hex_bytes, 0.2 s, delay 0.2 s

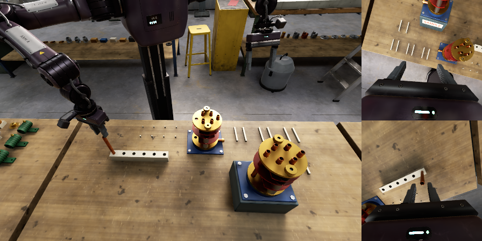R -342 537 426, 0 100 0, -92 0 38, 30. L 304 387 628, 5 92 -39, -99 0 -12, 82. Base. Camera 736, -3 75 67, 100 4 0

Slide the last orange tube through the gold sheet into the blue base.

7FD8048A17FE7FF80EB9D800800800800800800403800800800
